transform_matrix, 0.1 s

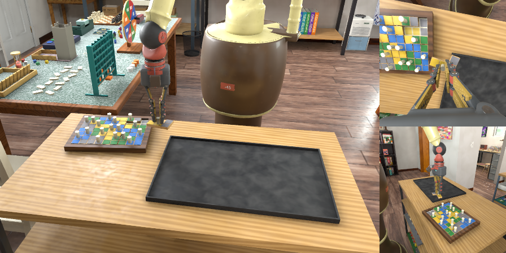R 563 -123 109, 0 1 -100, -47 88 1, 11. Camera 1436 408 668, -78 -37 -51, -43 90 0
matrix: -0.880 -0.475 0.003 0.563 -0.475 0.880 0.009 -0.123 -0.007 0.006 -1.000 0.109; gripper: 0.011

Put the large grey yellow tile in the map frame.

matrix: -0.821 -0.571 -0.003 0.543 -0.571 0.821 0.000 -0.173 0.002 0.002 -1.000 0.106; gripper: 0.000
